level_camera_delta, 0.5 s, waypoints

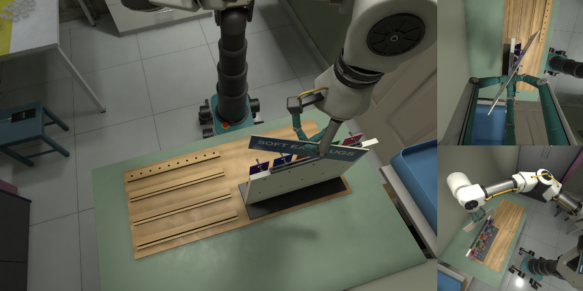R 165 474 239, -3 100 0, 15 0 99, 0, tips 0 -8 200, 5 2 199, -4 3 198. Base. Camera 889, -3 90 44, 100 4 0

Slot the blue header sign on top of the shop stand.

R557528523500455500507t501516494i491487494m507487495 B500500500
